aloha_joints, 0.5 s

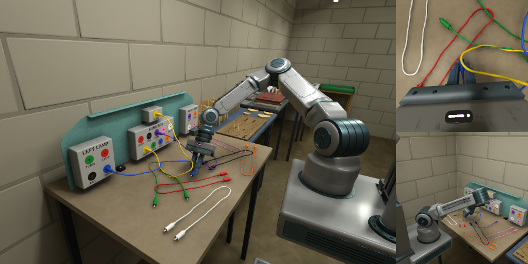R joints 53 65 65 116 -46 37 -56, 509 75 33, 0 49 -87, 100 -1 0, 12. Torso joints 556. Base. Camera 173 723 492, 42 -83 -37, -89 -46 4
[0.919, 1.126, 1.134, 2.033, -0.807, 0.638, -0.980, 0.11, 0.556, 0.000, 0.000, 0.000]

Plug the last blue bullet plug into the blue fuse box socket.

[1.168, 1.034, 1.218, 1.993, -0.655, 0.723, -0.931, 0.00, 0.555, 0.000, 0.000, 0.000]
